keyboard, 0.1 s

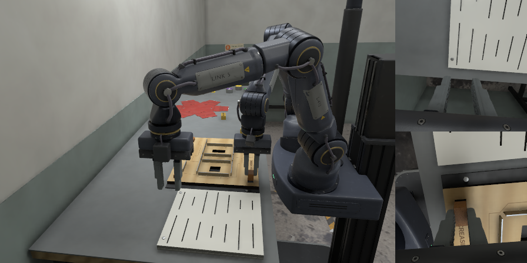R 158 478 843, 0 100 0, -99 0 16, 17. L -74 361 587, 0 100 -1, 99 0 -16, 30. Base. Camera 512, -1 37 93, 100 3 0

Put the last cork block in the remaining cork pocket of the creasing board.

R> f1 x17
